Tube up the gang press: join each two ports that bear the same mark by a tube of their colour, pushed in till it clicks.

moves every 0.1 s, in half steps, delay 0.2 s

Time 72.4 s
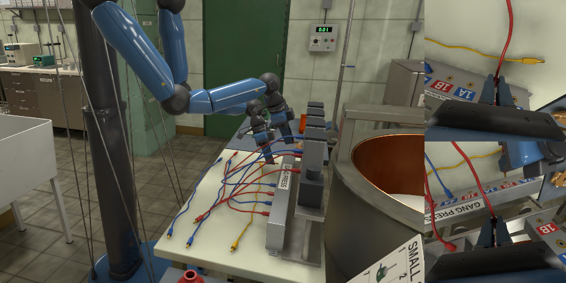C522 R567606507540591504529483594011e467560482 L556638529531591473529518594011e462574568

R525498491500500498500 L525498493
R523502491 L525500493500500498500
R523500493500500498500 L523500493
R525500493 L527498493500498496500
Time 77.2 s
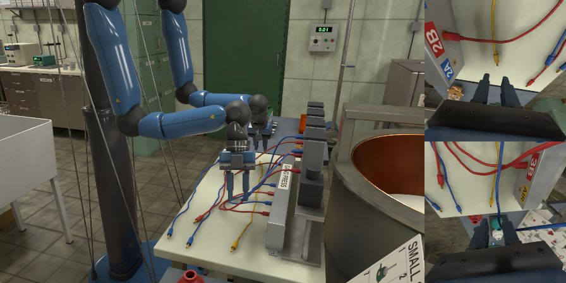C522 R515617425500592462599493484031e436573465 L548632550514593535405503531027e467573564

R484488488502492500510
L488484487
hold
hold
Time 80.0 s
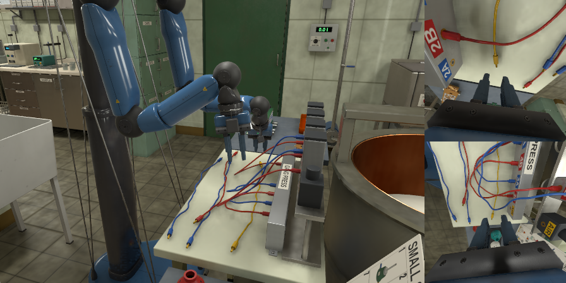C522 R514594445514598487599486494027e436573465 L548632549512592536404502528027e469572564

R496508482498504502500
R492518463496508504500
R485530441497514508500
R481538426497516510500
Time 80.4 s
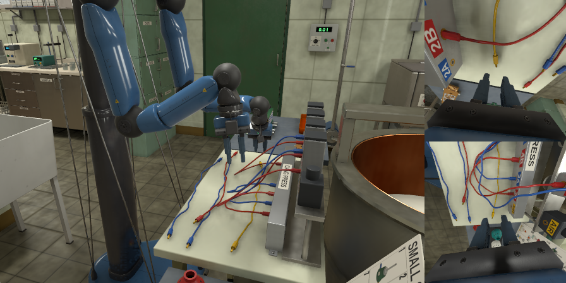C522 R513596442512598486599487492027e436573465 L548632549513592536404502528027e469572564

R480542418495518511500
R481546420493518513500
R483554427491518513500
R489562441489520511500
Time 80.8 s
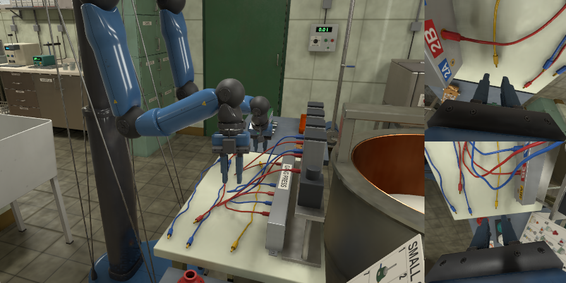C522 R509604425502598483598494480027e437572463 L548632549512592536404502528027e469572564

R495572456489520509500
R503576471487516508500
R506578485487514506500
R508576497487514506500
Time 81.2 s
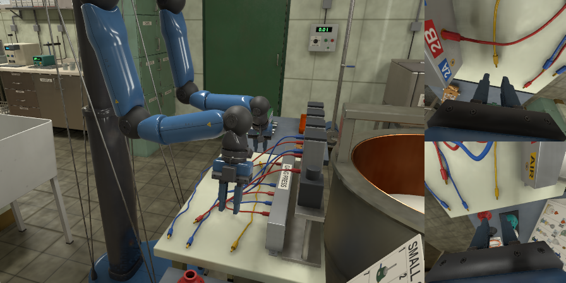C522 R507619413491597476594501466027e440572460 L548632549513592536404502528027e469572564

R508568501487512506500
R508552503490508503500
R504530504494504501500
R502512502
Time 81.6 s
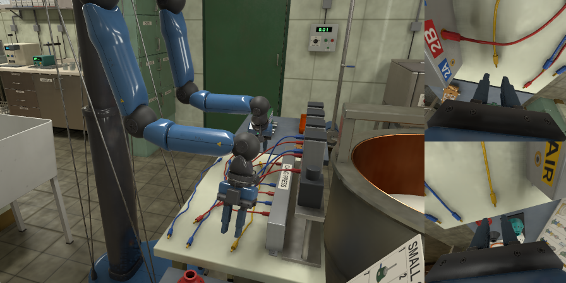C522 R509635412484593468590501457027e444571459 L548632549513592536404502528027e469572564

R500504500500502500500
R500500500
hold
hold
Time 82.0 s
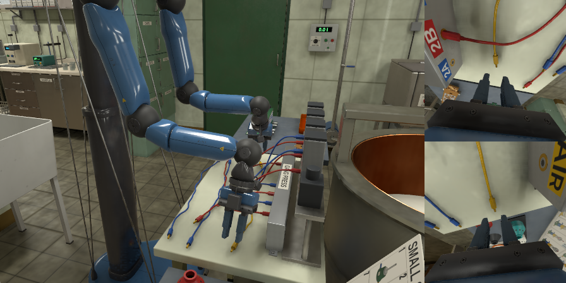C522 R510638412482593467589501455027e446570459 L548632549512592536404502528027e469572564

R503504506500498500495 L502508498500494500495
R506510513 L502518496500488500500
R511516523500498500500 L503528490500480502500
R513522529 L505538487500474502500
R511526523500498500500 L505542487498474502500
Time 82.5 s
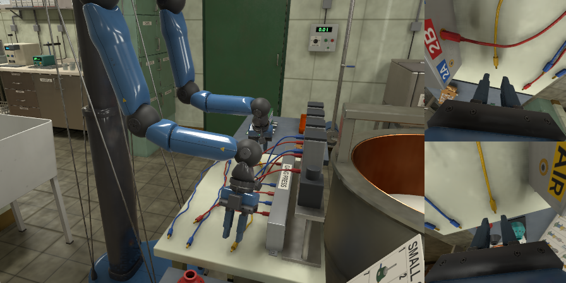C522 R510639414483593467590501456022e446570460 L548634548511592537403502524027e471572563

R508526513 L503540488498476502500
R503524506 L501536492500486500500
R500520502 L500530498500496500500
R498514500 L498522500
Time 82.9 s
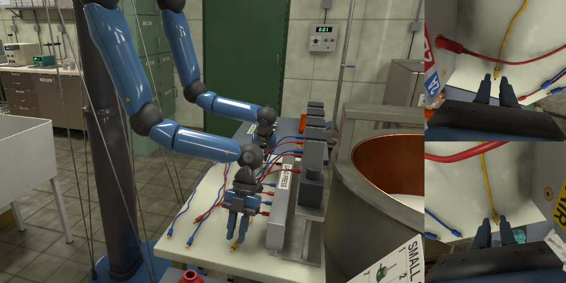C522 R512644419483593467590501457022e448570460 L549643546502593538400500505022e478570559

R500508500 L500512500
hold
L500502500
hold
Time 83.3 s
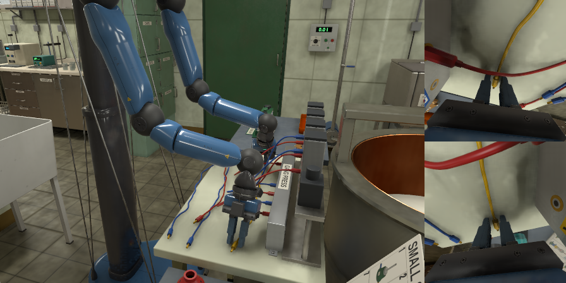C522 R513648419483593467590501457022e449569460 L549648545501593538400500503022e480569558

hold
R498502502500500500478 L500502500500500500478
hold
hold
R498502500
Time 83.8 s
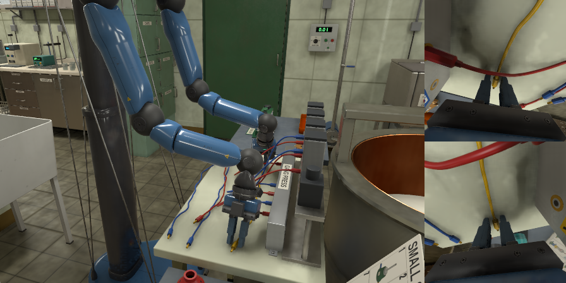C522 R513648419484593466590500457022e449569460 L549648545501593538400500503022e480569558

hold
hold
R498500498504500500500 L500500500496500500500
R495498495511500495500 L498498496490500499500
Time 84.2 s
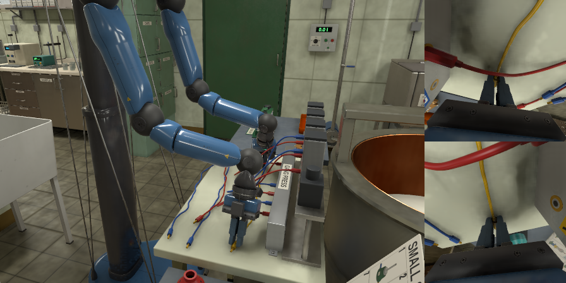C522 R513648419484593466590500457011e449569460 L549648545501593538400500503011e480569558

R493494491519500492500 L495494493482500500500
R488488485527500487500 L491490489474500501500
R488482481530500484500 L490484487468500500500
R486480484532500484500 L488484487466500500500
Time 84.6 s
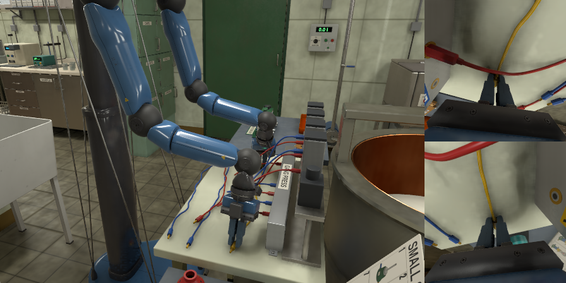C522 R512647418487596474590501457011e447570459 L548647544501595531400500503011e478570560

R477468491527500487500 L483476492472500501500
R460452503513500494500 L473462497480500500500
R443446515502494498500 L456452505490500501500
R426452523494486499500 L441450515500504500500
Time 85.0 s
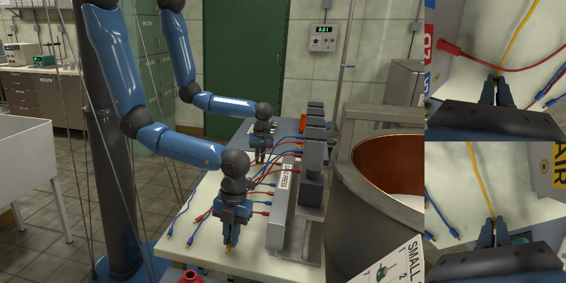C522 R508642415498600497590500457011e441571457 L546643542501600508400500503011e471572565

R412464526488480499500 L428458522508506497500
R406476527486476500500 L416472526510510497500
R405482527488472497500 L413480528510512497500
R409484529487472495500 L413484528512512497500
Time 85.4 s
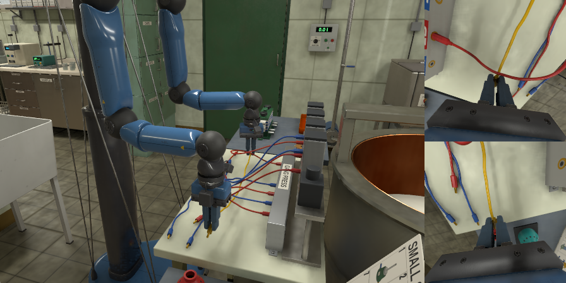C522 R494632419501600494594497466011e426574466 L534633544502600505400502505011e458574570

R426486525487470495500 L414482522511514495500
R454486517488468497500 L415476512511518493500
R479488510490470497500 L428468490513522492500
R501492506491474495500 L451460461515526490500
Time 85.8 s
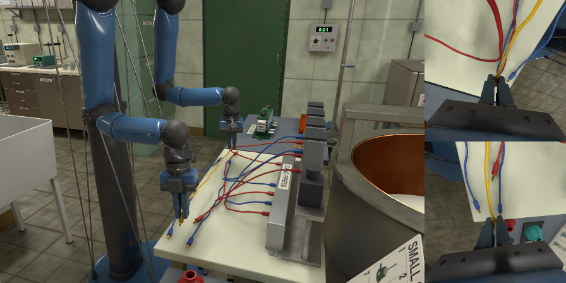C522 R474628425506599485599492488011e405571480 L515629549506599512401504515011e440572579

R514496500493476495500 L475456439513530488500
R522496497495478495500 L489452423511532487500
R526496497497478492500 L496452414509532487500
R530494497497476492500 L498454412507530487500
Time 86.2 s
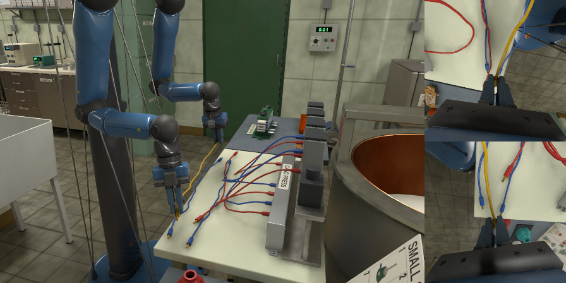C522 R473626427513597480599488509011e399569484 L503620543518596520407510535011e438570589

R532494496499476490500 L500458409505532487500
R536494494499476490500 L501462407501534488500
R536496494499476490500 L503466405499534490500
R536496496499476490500 L505472401495534491500
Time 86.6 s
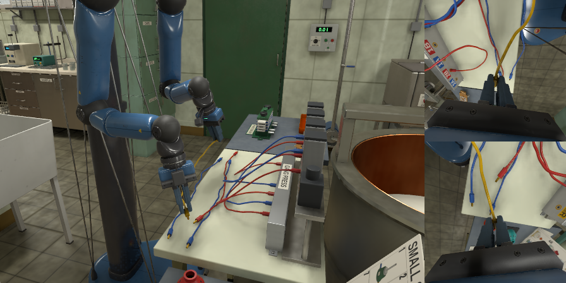C522 R479625426522596481595483527011e401570483 L502610524533592519420517557011e450573583

R536494496499478490500 L507476401493534493500
R536494496497478492500 L509478402491534495500
R536494496497476492500 L509478402491534495500
R536496496499476492500 L507478401491534495500
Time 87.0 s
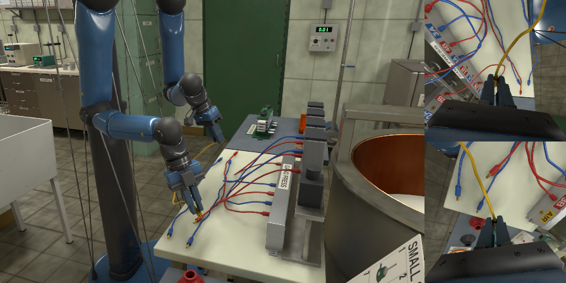C522 R487624425532593485587477543011e404571482 L503604502543590507438524575011e455574571

R536496496501478492500 L509478400489534495500
R536498496501478492500 L513480402489536495500
R536500498501476492500 L519484403490536497500
R536504500501476492500 L526488408490534497500
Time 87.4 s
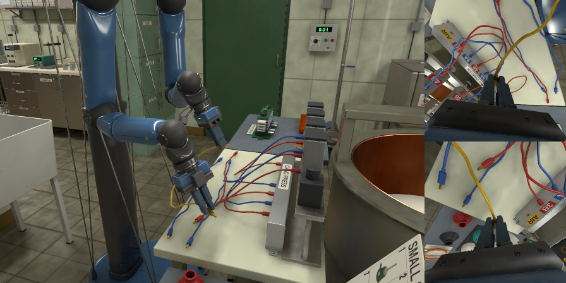C522 R495623424540591491576472558011e409572479 L505599480546588490460531586011e459573559

R538506502501478492500 L536492411490534497500
R539508504503478492500 L546496414490534499500
R539512506503476494500 L555502419490534501500
R541518505504476496500 L559508423490532499500
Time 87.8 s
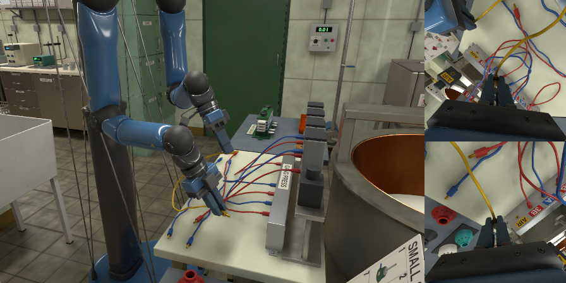C522 R503624424546589499563468571011e414573475 L510596460543586472485538591011e463571549

R539524510505476495500 L560512427490530499500
R540528513505478495500 L561516433490526501500
R540530515506478497500 L558518441492522501500
R540532515506478497500 L554522447494518501500
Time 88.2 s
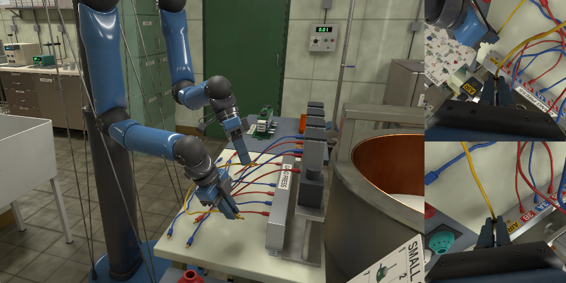C522 R512628425549586511548463580011e421574469 L523598442534583456508544590011e470567539

R536530514504480498500 L555524449494516503500
R529526511504482498500 L553524452496516502500
R521518508504488498500 L542520463496512500500
R511508505502494500500 L526512479496508500500
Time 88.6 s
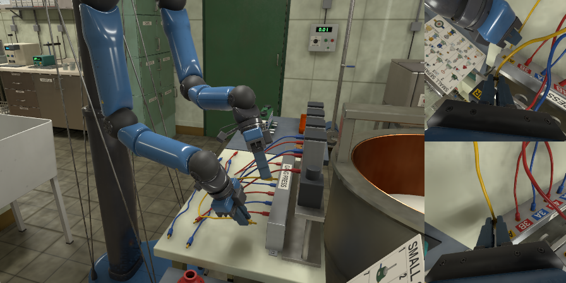C522 R521635428548585522533459585011e429573463 L535603429526581448520548585011e480560529

R504502504500496500500 L513506490
hold
hold
hold
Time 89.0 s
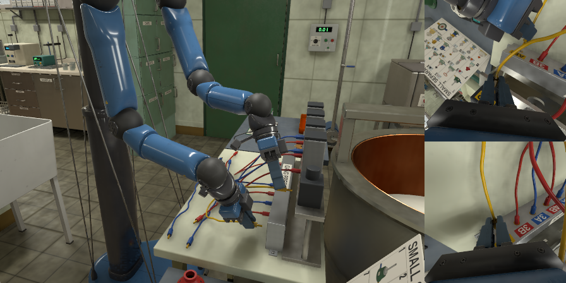C522 R524638430547584527527457586011e433573460 L541606423522580444526550583011e486555523

hold
hold
R510500497 L510500497
R519498494 L519498494
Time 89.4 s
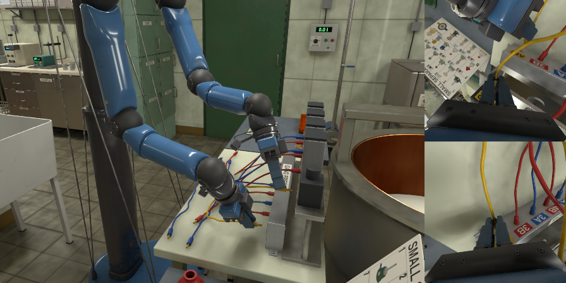C522 R524638430548584527527457586011e433573460 L541606423522580444526550583011e486554523

R525498491 L525498493
R525500491500502498500 L525500493500500498500
R523500493 L523500493500498498500
R523500493 L525500493500498498500
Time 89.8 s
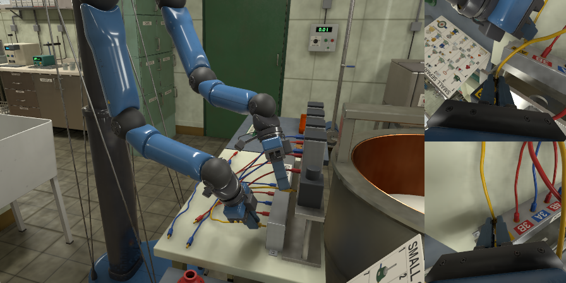C522 R528638428547584527527457586011e436572458 L545605422522580444526550583011e488552521

R531500490498502496500 L533500490
R539502485 L541500487498498496500
R539502485 L543502487498496496500
R545502485 L546502484497496494500
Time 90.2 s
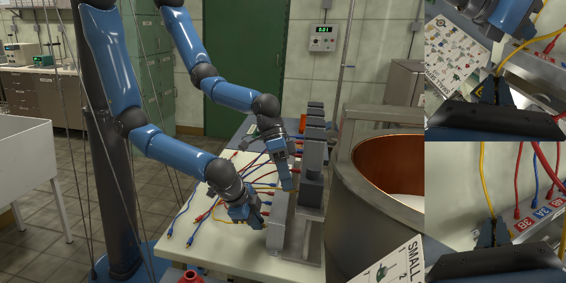C522 R530638428548584526528457586011e439571456 L547606421522580445526550583011e491548518

R545502485497504494500 L546502484
hold
hold
R546502484497504490500 L552502482495494491500
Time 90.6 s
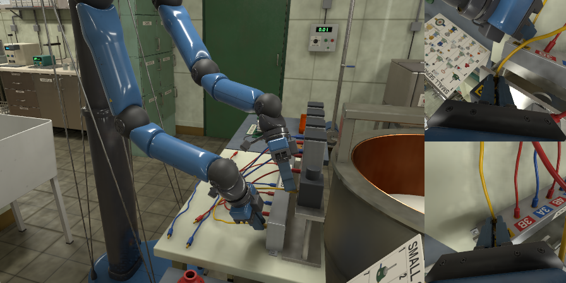C522 R531638428547584527528457586011e442571455 L548606421522581445526549583011e493546517

R550504484497506488500 L550502482495494489500
L552502482
hold
L552502482
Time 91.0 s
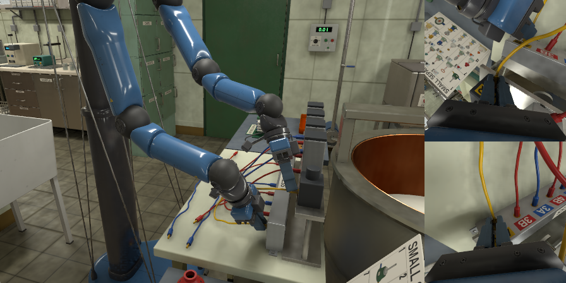C522 R532638427548584526528457586011e442570454 L549606421523580445526549583011e494545516

hold
R547502484 L548502484
R525502491 L525502491
R502500500497504490516 L502502500495494491516
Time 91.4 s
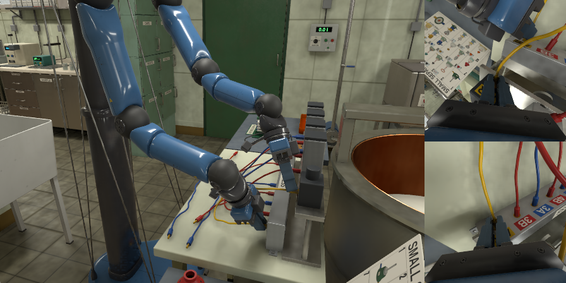C522 R532638427548584526528457586011e442570454 L549606421523580445526549583011e494545516

R498498502 L498500504
R500498502
hold
L500502502500498498500
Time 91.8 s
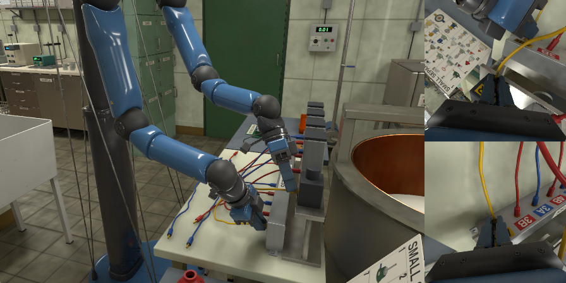C522 R532638427550583526527457586011e438572457 L549606421526579444526550583017e490551520

hold
R498500500 L498498500
R494494499 L493488507
R486486498 L482478518
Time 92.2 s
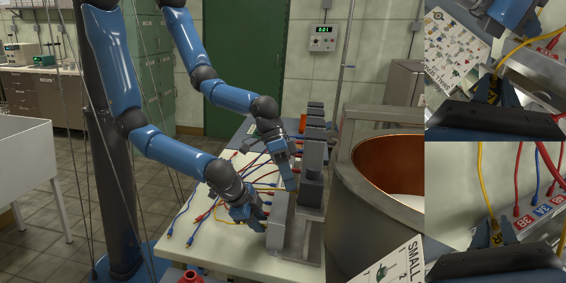C522 R532638428552582524527457586027e437572458 L549606421528578444526550583027e489551520

R475474497 L466470536502496500500
R468462498498504500500 L451466550504490500500
R462448500496510500500 L439466561506484499500
R460438503494516503500 L429470569508480499500
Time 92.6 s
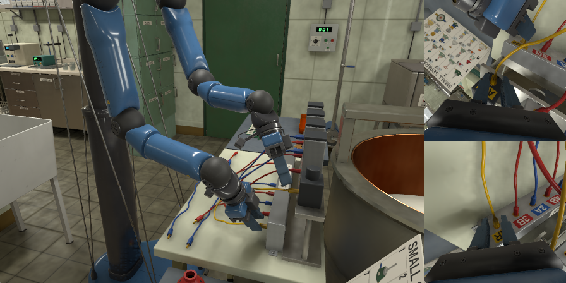C522 R529635427552582524527457586027e434573459 L545602425529579445525549583027e485556525

R462432502494520503500 L426472571508476499500
R462432504495522505500 L426472573510476499500
R458436505495524505500 L428474575510476501500
R456442505495524505500 L430478577510476501500
